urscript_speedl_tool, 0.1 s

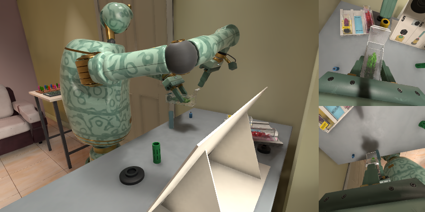R 179 143 757, -36 89 28, -62 0 -79, 0. L 111 221 810, 50 78 -38, -61 0 -79, 44. Base. Camera 1178, -1 30 95, 100 4 0

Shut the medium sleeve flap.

speedl(in_tool([-0.079, 0.004, 0.102, -0.02, 0.24, 0.01]), a=5) # right
rq_move(252) # right
speedl(in_tool([0.000, 0.000, 0.000, 0.00, 0.00, 0.00]), a=5) # left
rq_move(168) # left
set_base([0.000, 0.000, 0.00])
